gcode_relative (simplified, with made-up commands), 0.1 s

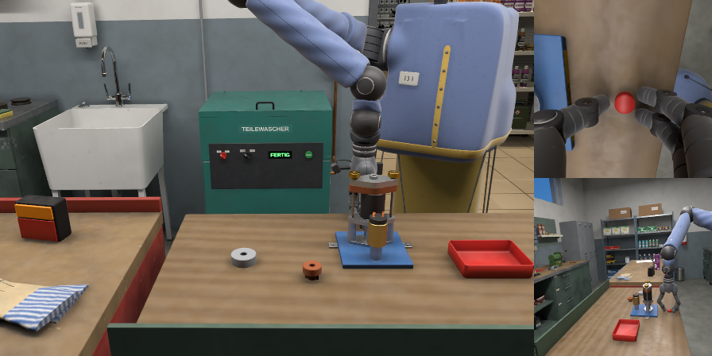R 556 -26 22, 0 0 -100, -85 -53 0, 33, tips 0 -28 176, 15 27 178, -15 27 178. Base. Camera 1693 438 578, -78 -53 -34, -56 83 -2

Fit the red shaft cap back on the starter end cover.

G91 G1 X0.0 Y0.0 Z0.0 A0.0 B0.0 C0.0 S28.0
M100 (thumb) 0.0 3.7 0.0
M100 (index) 0.0 -3.8 0.0
M100 (middle) 0.0 -4.2 -0.1
